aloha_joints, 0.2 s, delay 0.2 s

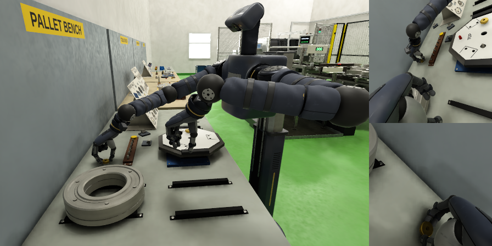R joints 69 1 -75 51 35 -64 55, 708 21 15, 0 0 -100, 100 1 0, 23, tips 15 28 124, 24 66 125, 6 65 125, -10 40 61, -21 40 55. L joints 75 85 -69 117 106 -61 -26, 440 310 172, 0 0 -100, -58 82 0, 39, tips 15 -20 125, 23 -74 126, 6 -74 126, -10 -40 66, -21 -39 59. Torso joints 694. Base. Camera 603 918 463, -25 -91 -32, -96 27 0
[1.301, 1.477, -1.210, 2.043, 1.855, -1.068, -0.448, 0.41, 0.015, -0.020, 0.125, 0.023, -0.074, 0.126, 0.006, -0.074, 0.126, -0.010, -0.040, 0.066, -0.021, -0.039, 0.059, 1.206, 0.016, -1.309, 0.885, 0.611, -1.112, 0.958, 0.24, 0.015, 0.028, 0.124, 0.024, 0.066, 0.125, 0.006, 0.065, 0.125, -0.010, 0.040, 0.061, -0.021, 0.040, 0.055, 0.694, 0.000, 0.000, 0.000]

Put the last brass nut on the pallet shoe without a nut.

[1.301, 1.478, -1.210, 2.044, 1.855, -1.068, -0.448, 0.41, 0.015, -0.019, 0.125, 0.023, -0.075, 0.126, 0.007, -0.074, 0.126, -0.010, -0.040, 0.066, -0.021, -0.039, 0.059, 1.211, 0.020, -1.306, 0.899, 0.613, -1.125, 0.959, 0.08, 0.016, 0.043, 0.120, 0.023, 0.057, 0.123, 0.006, 0.058, 0.122, -0.010, 0.041, 0.057, -0.021, 0.040, 0.053, 0.694, 0.000, 0.000, 0.000]
